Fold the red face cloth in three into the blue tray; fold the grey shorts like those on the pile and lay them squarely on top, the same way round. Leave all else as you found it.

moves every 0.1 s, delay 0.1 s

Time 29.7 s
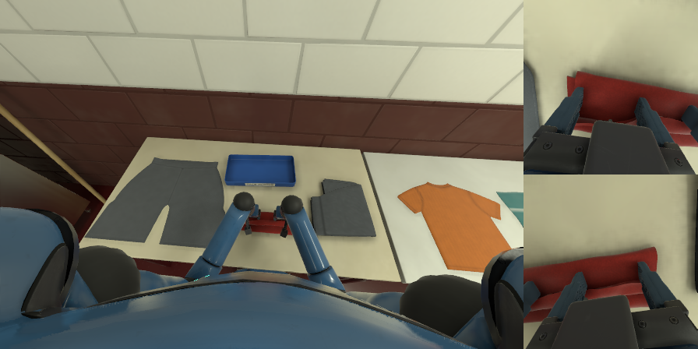C557 R525705319501599513600500492079e553657237 L483705322501599513600500493081e445657245

R499500485493500501500 L499501486493500500500
R499499486494500501500 L499499485494500500500
R499499486495500500500 L499498485495500501500
R499498485495500500500 L499498485495500501500
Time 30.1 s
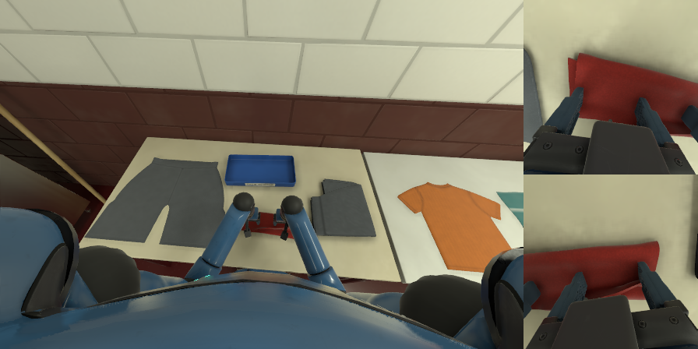C557 R525705314500600505600500492079e553657237 L482705317501600505600500493081e444657244

R499498485495500501500 L499499485495500500500
R499499485 L499499485
R499499485 L499498486
R499498485 L499497485
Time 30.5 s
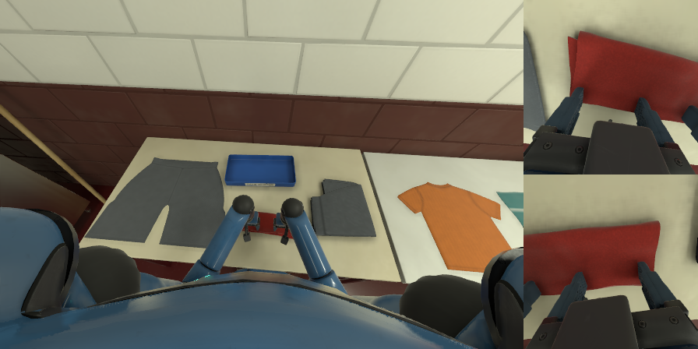C557 R524705307500600500600500492079e554657234 L482705310500600500600500493081e443657242

R499496485 L499496485
R499492487 L499493487
R499489491 L499489490
R499486498 L500485498
